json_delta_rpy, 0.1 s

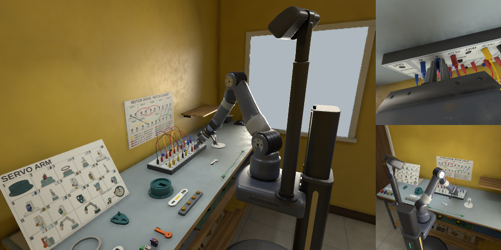R 554 -190 53, 62 7 -78, -11 99 0, 11. Base. Camera -106 1036 606, 49 -83 -27, -87 -50 -3

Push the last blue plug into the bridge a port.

{"arm": {"position": {"x": -1.1, "y": -0.1, "z": 0.0}, "rotation": {"roll": -0.4, "pitch": 0.2, "yaw": -0.5}, "grip": 0.24}}
